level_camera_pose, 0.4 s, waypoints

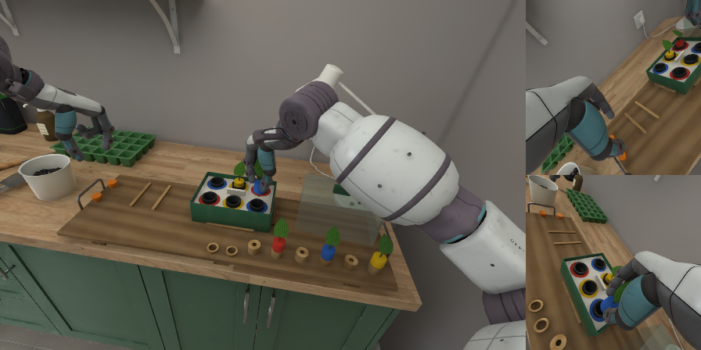R 23 378 528, 1 100 -2, -47 2 88, 23, tips 22 35 153, 34 79 154, 9 78 155. L -401 336 561, 0 100 0, -47 0 -88, 28, tips 22 -25 153, 22 -91 155, 9 -54 93. Base. Camera 1488, 4 56 82, 100 -8 0
R506594382501600498453502588023t500500500i500500500m500500500 L400584390500600500453500412028t500500500i500500500m500500500 B500500500

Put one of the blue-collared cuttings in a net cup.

R478599407500600499425501566009t500510498i500496499m500494498
